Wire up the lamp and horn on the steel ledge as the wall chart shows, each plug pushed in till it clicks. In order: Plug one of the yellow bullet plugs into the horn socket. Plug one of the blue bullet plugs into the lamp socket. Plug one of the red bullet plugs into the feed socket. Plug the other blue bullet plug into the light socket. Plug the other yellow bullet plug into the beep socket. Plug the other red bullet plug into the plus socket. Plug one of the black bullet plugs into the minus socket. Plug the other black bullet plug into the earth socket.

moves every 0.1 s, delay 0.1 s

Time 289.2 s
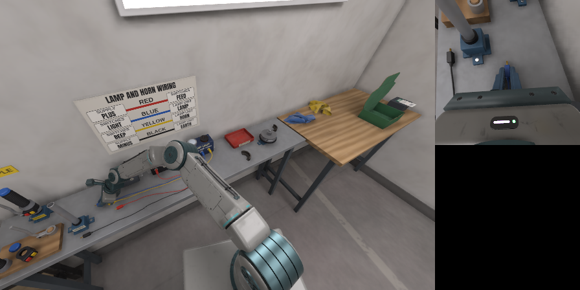C545 R354691340435573479462494592011e469604342

R502493501
R505486502500501500500
R512479505500506500500
R520477508499511500500
R526478511499516500500
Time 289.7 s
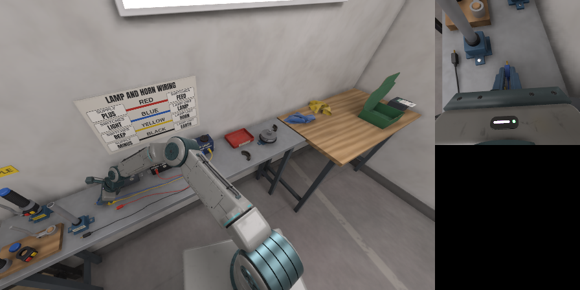C545 R358685342434573482467494594011e473594343

R528482512499519500500
R528484512499520499500
R528484513499520499500
R529484513500520500500
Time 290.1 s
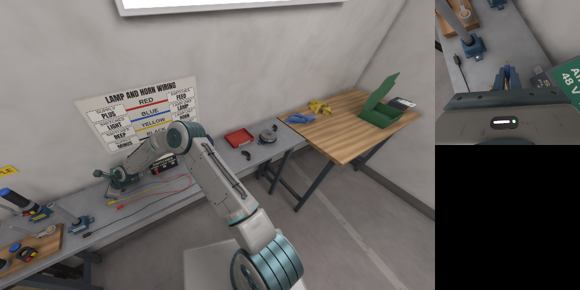C545 R369677346432573499493496600011e477575338

R530485513500520500500
R530486513499520500500
R530487515499519500500
R532489515499520500500
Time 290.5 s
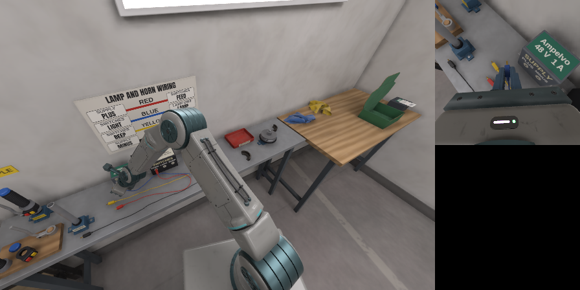C545 R381671352434573517522497598011e478561329

R533491516500520500500e502477479
R534493516500520500500
R536496518499520500500
R538499519499520500500
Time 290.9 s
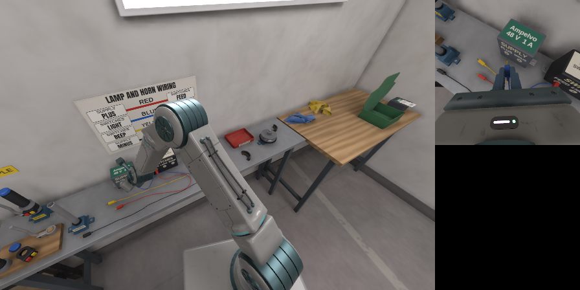C545 R395668359441573534548498588011e480553322

R540503520499520500500
R542507522500520500500
R544512525500520500500
R545515526500520500500
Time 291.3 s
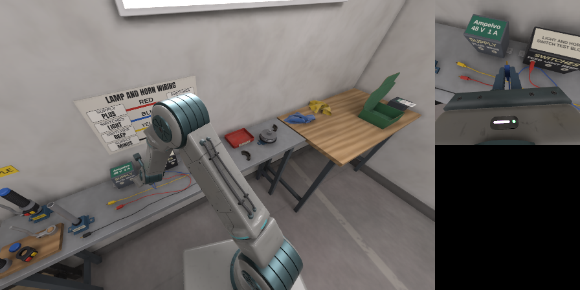C545 R412670368452573549571499571011e480551320

R544518527499519500500
R533521528499516501500
R520524527500511501500e498520521
R508521521500506500500e496520517
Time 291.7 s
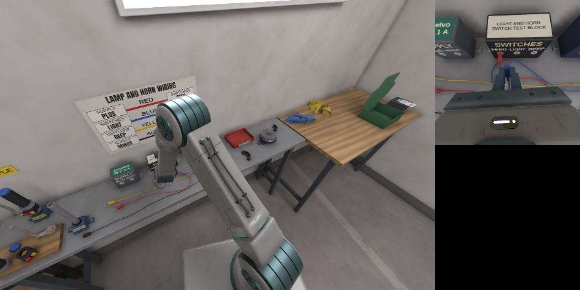C545 R427678379465573558586501551011e480556327

R500515513e496515511
R498507506e497508505
Re499503502
hold
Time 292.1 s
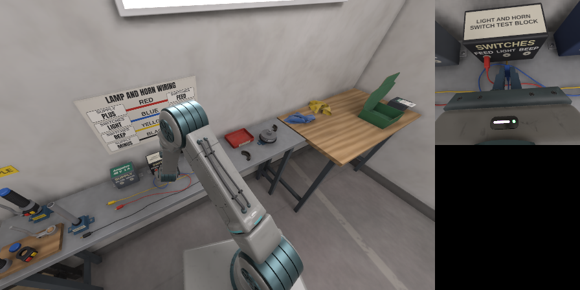C545 R428683384467573559587500548011e479561329

R500500500
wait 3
R499500501
R499500502499500499500
R498499503498500498500
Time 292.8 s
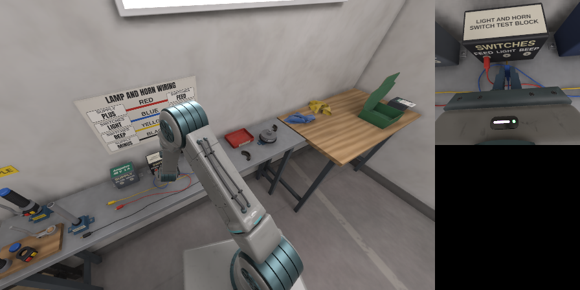C545 R427683385467574559587500549011e479561329

R498499504498500498500
R497499504498500499500
R498500505
R498500505
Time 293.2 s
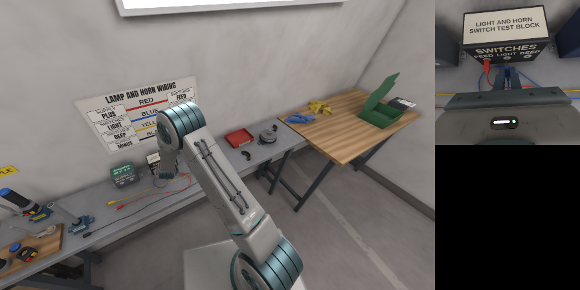C545 R426683386469576557587500548011e478561328

R498500505
R497500505
R497499505
R497499505
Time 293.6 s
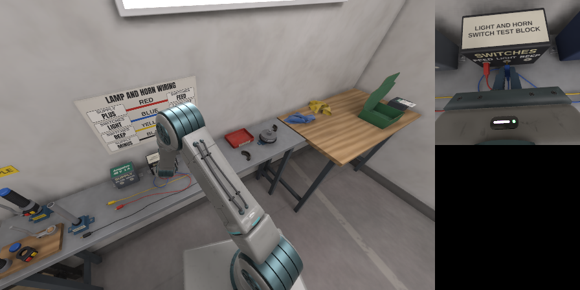C545 R426683388469576557588500548011e477561328

R496499507
R496499507
R495499508
R494499510
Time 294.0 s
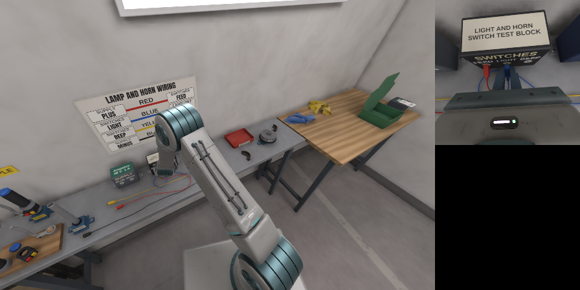C545 R425683389469577556588500548011e476562328

R494499511
R494499510
R499500501501500500500
hold
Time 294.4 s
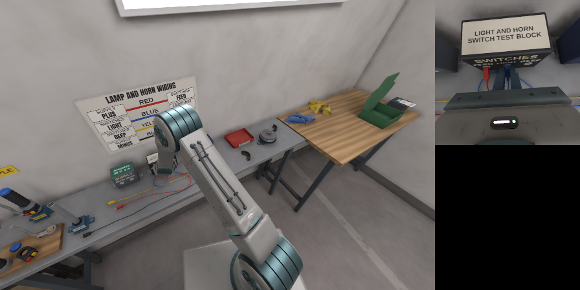C545 R424683390470577556588500548011e475562328

hold
hold
hold
hold
R500499500501500501500
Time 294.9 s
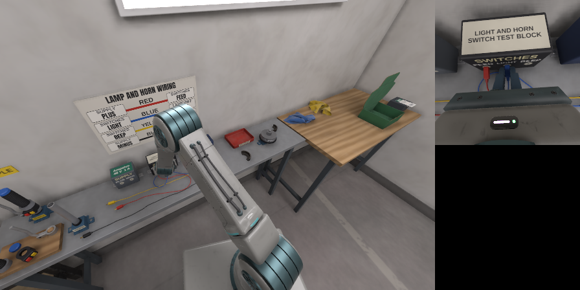C545 R424683390469577556587499548011e476562328

R500499499
hold
hold
R500499499500500500514
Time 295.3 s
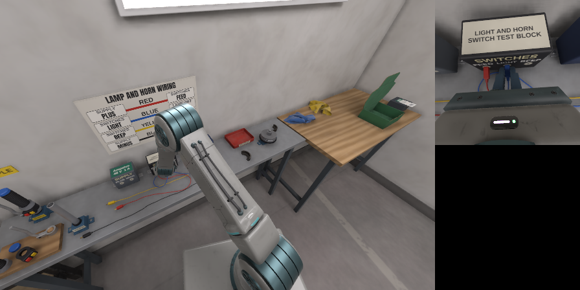C545 R425683390469576557588500548011e476562328

hold
hold
hold
R502498498
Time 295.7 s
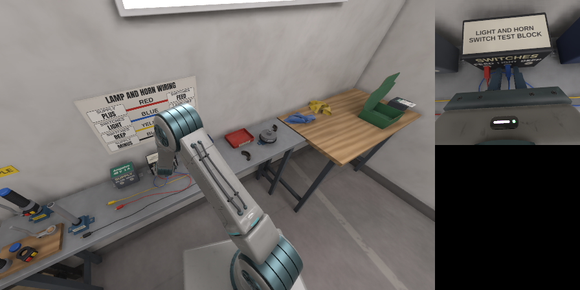C545 R425683389469576557587500548025e476562328

R503493495
R502486490500498500500
R498478484500494500500
R492475481500490500500
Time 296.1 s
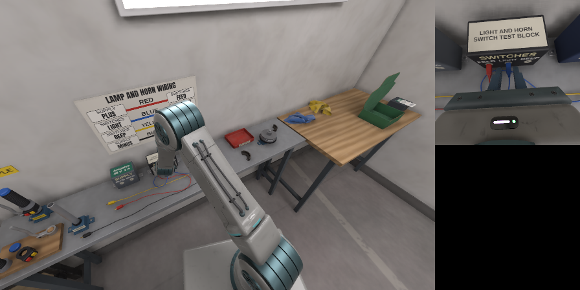C545 R425678385467576556586500552025e479557325

R483476482500485500500
R476481482500482501500
R475486483500481501500
R475490482500481501500
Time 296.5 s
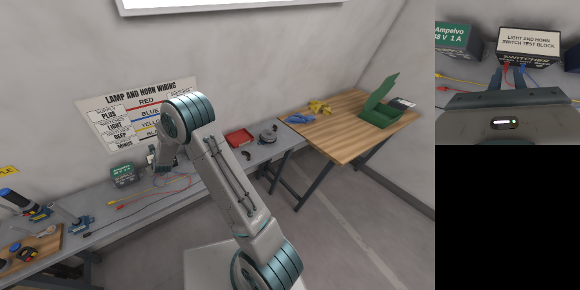C545 R417670378454576547571500570025e485552325

R475493482500480500500
R475496482500480500500
R475497482500481501500
R475498481500481501500
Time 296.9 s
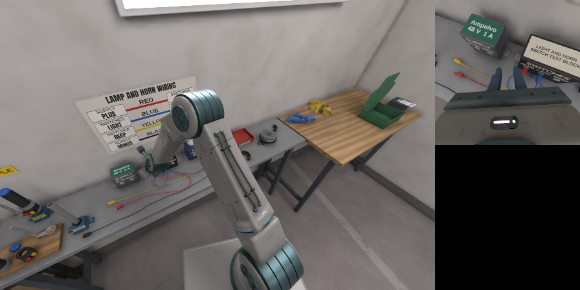C545 R405667369442575531547500588025e489553330

R475499481500480501500
R476501481500480501500
R477502482500481501500
R476503481500481501500
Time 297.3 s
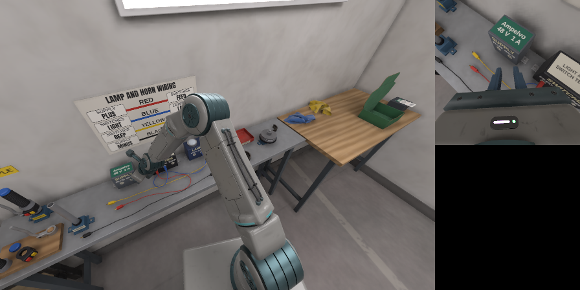C545 R396667362436575516524500597025e492559337

R476505480499480501500
R477507481499480501500
R477510482500481501500
R477513481500481501500
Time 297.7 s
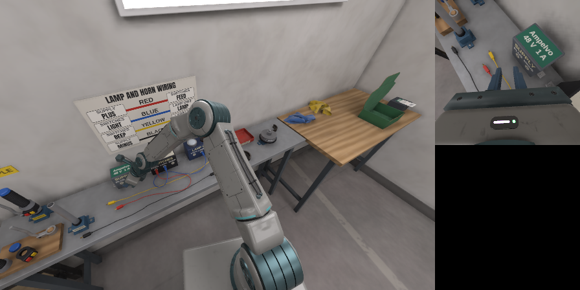C545 R386670355433574498496500600025e493570345

R477517480499481501500
R479520482499482501500
R481523483500483501500
R485521486500486500500
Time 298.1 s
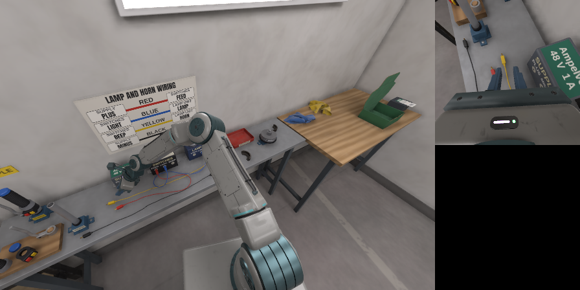C545 R378678347435573480471500596025e489586351

R490516490500491500500
R494508495500495500500
R498503497
R499501500
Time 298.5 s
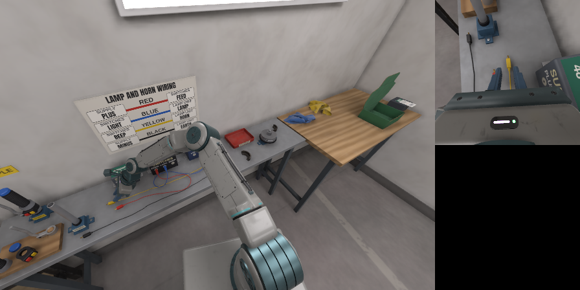C545 R375682344437574474462500592025e487593352

hold
R500500500
hold
hold
R497504499500499500500
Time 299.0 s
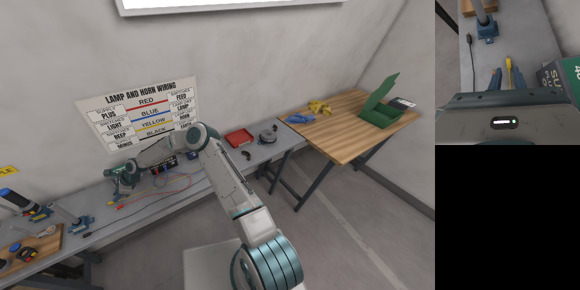C545 R374682344437574474462500593025e487593352

R493509498500498500500
R488515496
R485517495500499501500
R488515495
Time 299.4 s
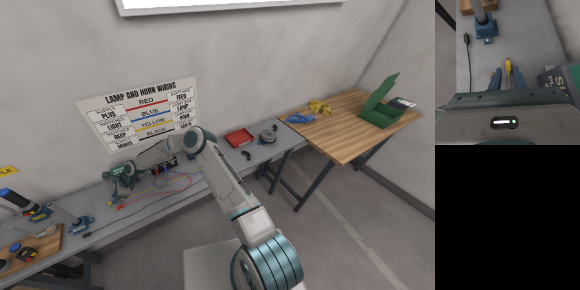C545 R370689343438573473460500592025e483599351

R491510497
R496504499500500500500
R499502499
hold
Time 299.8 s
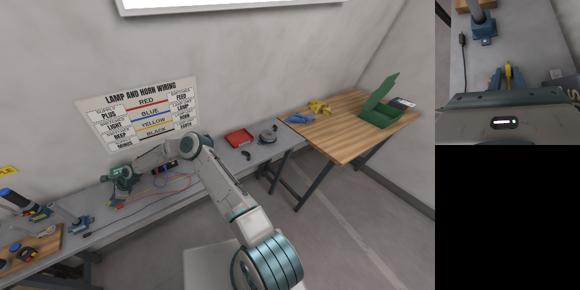C545 R368691342438573472460500592025e480602350

R500500500500500500475
hold
hold
hold
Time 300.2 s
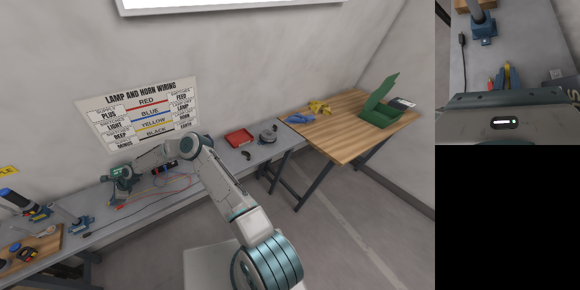C545 R368691342438573473460500592011e480602350

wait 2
R502493501
R505486502500501500500
R512479507500506500500
R519477511500512500500
R523478514500516500500
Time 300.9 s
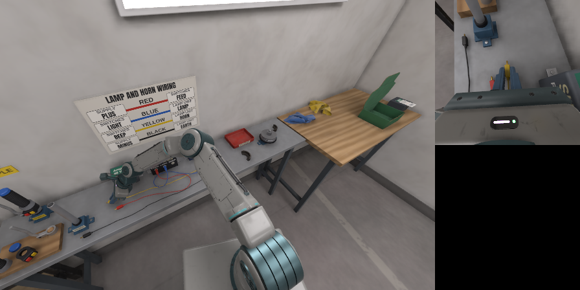C545 R372683344435573478468500595011e485593350

R525482515500519500500
R526484515500520500500
R527484515500520500500
R527484516500520500500
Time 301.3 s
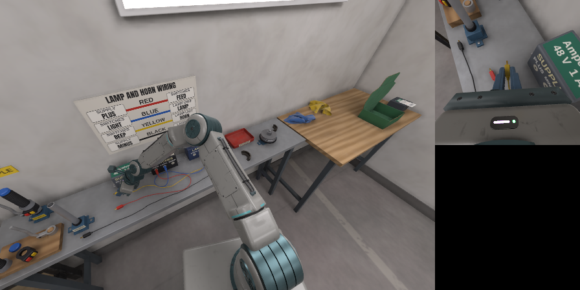C545 R381677350432573494491500600011e490576347

R527485516500520500500
R527486516500520499500
R529487517500520499500
R530489518501520500500
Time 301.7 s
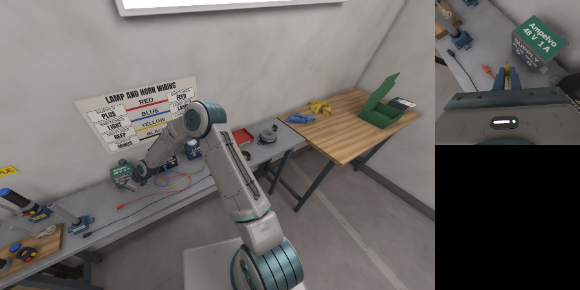C545 R392671357433573513519501598011e491561338

R531492518501520500500
R533494518500521500500
R534496519500521499500e501484485
R537499521500520499500e501488489
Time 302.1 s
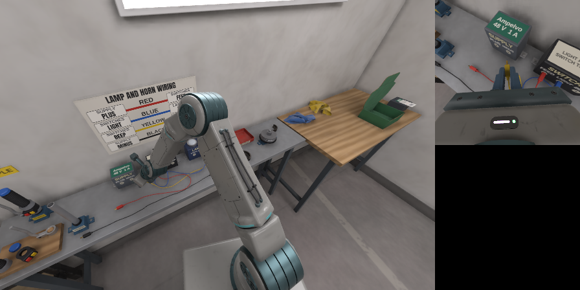C545 R406668364439573532547501588011e491553331

R538503522500520500500
R540507523500520500500
R544512524500520499500
R546515526500520499500
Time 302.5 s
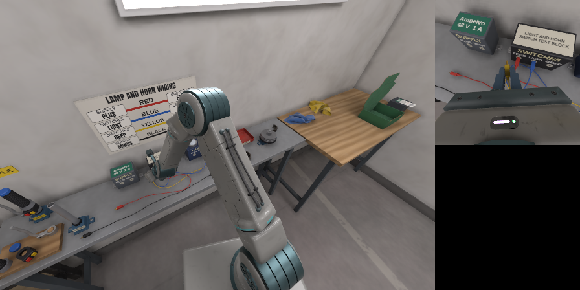C545 R422670374451573547570501572011e492551329

R544517527500520500500
R533522528500516500500
R520525527501512500500
R508522521501507499500
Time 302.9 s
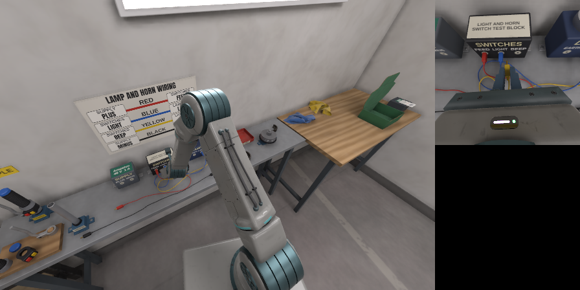C545 R438680386465573559586500550011e491557334

R500514513
R498506506500500500500
R499503502
hold
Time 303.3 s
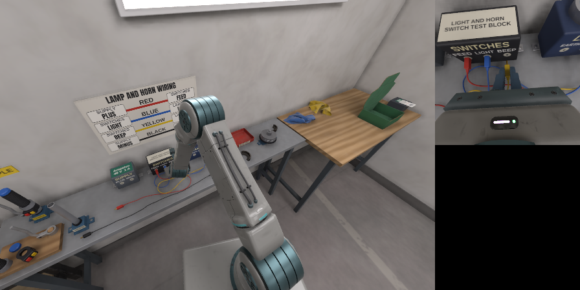C545 R438684390467573559587500548011e490561337

R499500500
hold
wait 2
R500499501
R500499502499500500500
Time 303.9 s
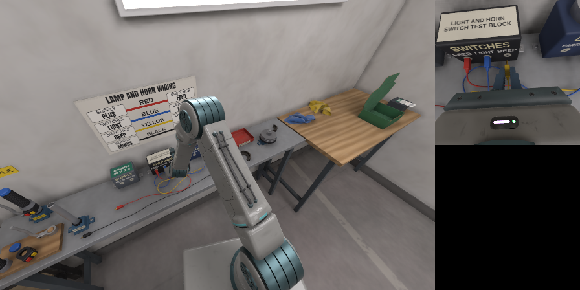C545 R438683390467573559587500549011e490561337

R499499504
R499499505499500499500
R498499505
R498498504
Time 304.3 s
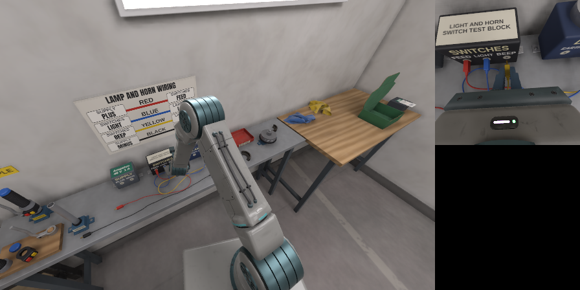C545 R437683392468574558587500549011e489561336

R498499505
R498500505
R498500505
R497499505
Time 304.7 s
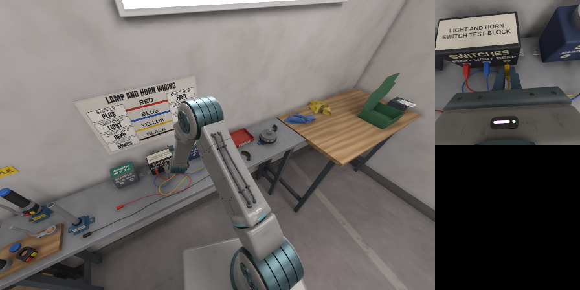C545 R436683394468575558587500549011e488561337

R497500506
R496500507
R496500508
R495500509
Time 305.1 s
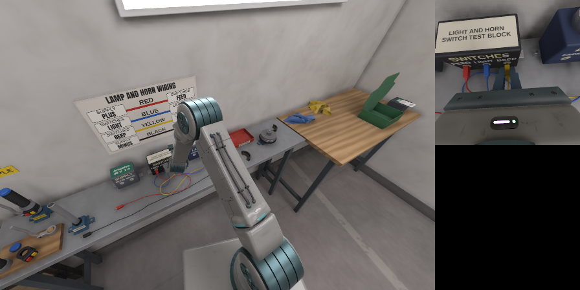C545 R435683395468575558587500549011e487561337

R494500510
R494500511
R500501501500500500500
R500500501
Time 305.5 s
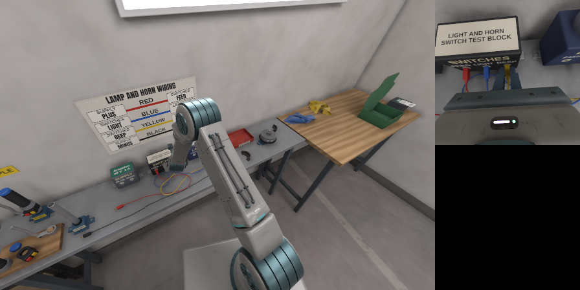C545 R435683396468575557587500549011e487562336

hold
hold
hold
hold
R499500501501500500500
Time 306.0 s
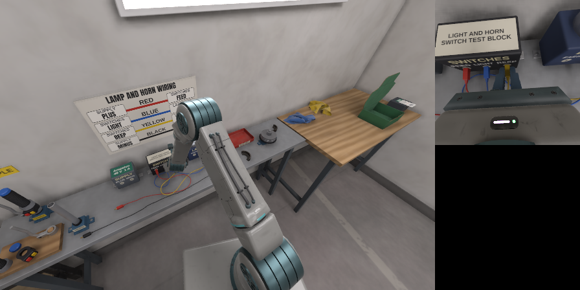C545 R435683396468575557587500549011e488562336

R500500500
R501500499
hold
hold
R501499499500500500514
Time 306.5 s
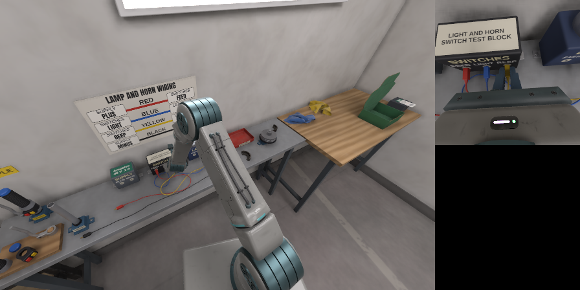C545 R435683396468575558587500549011e488562336

hold
hold
hold
R500500499
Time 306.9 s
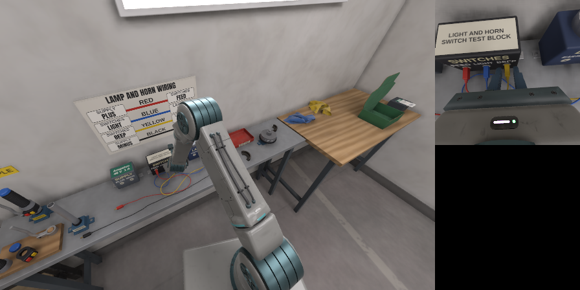C545 R435683395468575558587500549025e488561336

R502496496
R503490492
R501482486500496500500
R496478481500492500500
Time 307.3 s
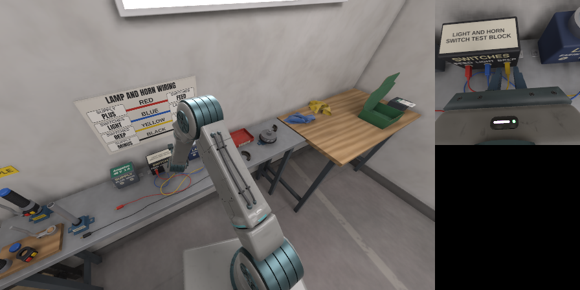C545 R436678391466575557585500552025e489558334

R489482480500487500500
R482490480500484500500
R478495481500481500500
R477498479499480500500
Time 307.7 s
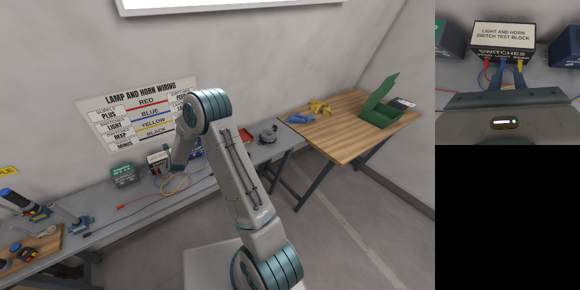C545 R428673383453575548571499570025e494554333

R477499479499480500500
R477500479499481500500
R477499479500481501500
R477499479500480501500
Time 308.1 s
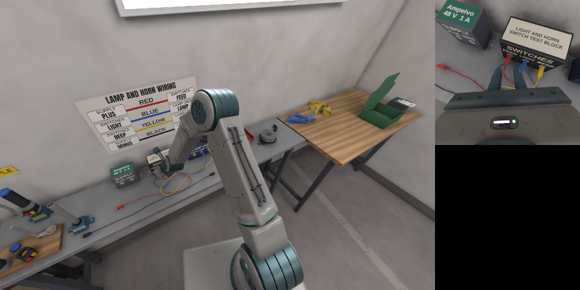C545 R419673374442575533549500587025e499556337

R478500479500480500500
R478500479500481500500
R478500478499481500500
R479500479499480500500
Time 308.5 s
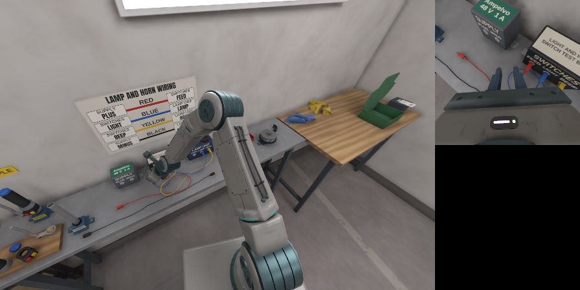C545 R410673365436575516524500597025e502560343

R480501479499480500500
R479501478500480501500
R479501478500481501500
R479502479500481500500
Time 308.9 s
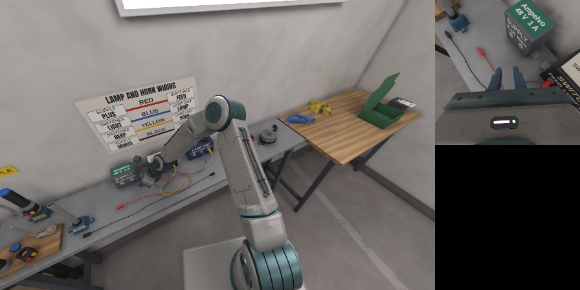C545 R402673357434575500499500600025e505569349

R479503478499481500500
R479505478499480500500
R481506479500480501500
R481508479500481501500
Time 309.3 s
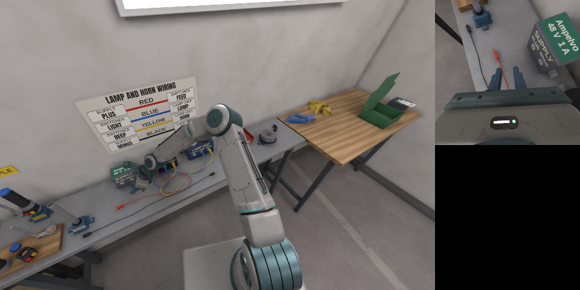C545 R393675347437575479468500595025e503580354

R482511480500483500500
R484514482500484500500
R489514487500488500500
R494512493499493500500
